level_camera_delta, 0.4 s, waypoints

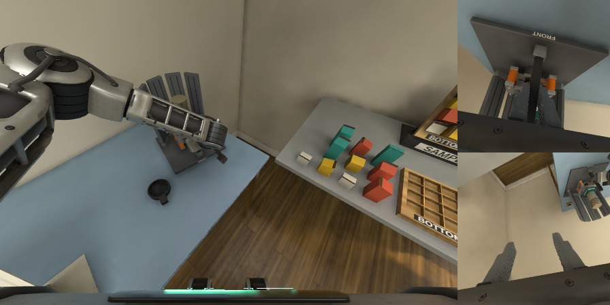R 407 4 420, -46 71 53, -76 -1 -64, 59. L -122 426 413, -41 71 57, -82 0 -58, 15. Base. Head 0 50. Camera 537, 0 77 64, 100 0 0

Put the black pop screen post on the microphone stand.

R500500500500500500500 L500510500500500500493 B500500500
